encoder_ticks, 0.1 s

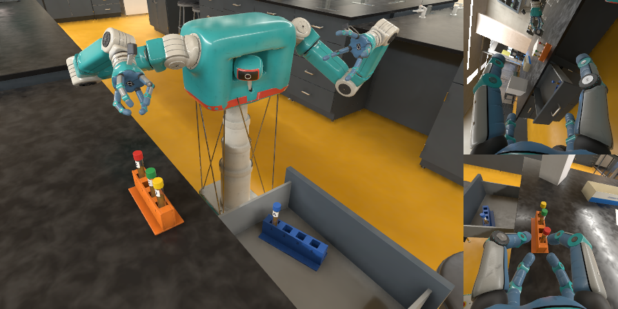R joints -45 67 73 140 -108 65 -26, 319 -529 1110, 85 -16 -50, -42 -79 -45, 37, tips 0 -28 121, 23 0 121, 0 23 121, -23 0 121. L joints 44 30 4 116 -78 82 -131, 413 121 1150, 5 -98 -21, -95 2 -32, 126, tips 0 73 123, 73 0 123, 0 -73 123, -73 0 123. Torso joints 408. Camera 1008 -712 1440, -68 46 -57, 56 83 0
1540,2809,2878,3641,824,2784,1757,37,0,-28,121,23,0,121,0,23,121,-23,0,121,2545,2392,2095,3362,1165,2981,559,126,0,73,123,73,0,123,0,-73,123,-73,0,123,408

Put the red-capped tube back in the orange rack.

1550,2883,2846,3620,775,2838,1906,49,0,-32,124,31,0,123,0,31,123,-31,0,123,2545,2392,2095,3362,1166,2981,558,126,0,73,123,73,0,123,0,-73,123,-73,0,123,408
